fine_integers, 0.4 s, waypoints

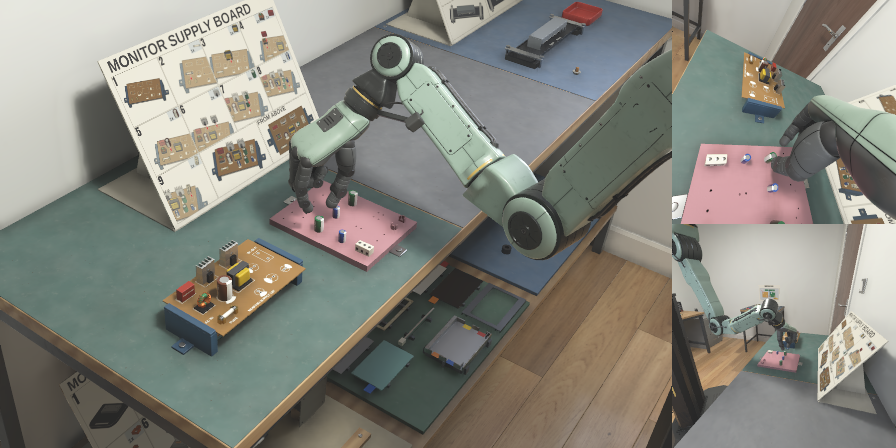R 531 -269 71, 2 2 -100, 89 46 3, 11, tips 19 35 149, 20 78 150, 8 52 89, -13 49 79. Camera 479 887 876, 2 -81 -59, -100 -6 6
53095,-26910,7130,16264,26759,391,1107,1939,3492,14883,2048,7773,14992,782,5245,8941,-1315,4867,7936

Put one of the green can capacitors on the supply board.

53013,-26952,4354,16299,26740,369,1129,1947,3596,14884,2036,7670,14971,771,5256,8964,-1322,4913,7872
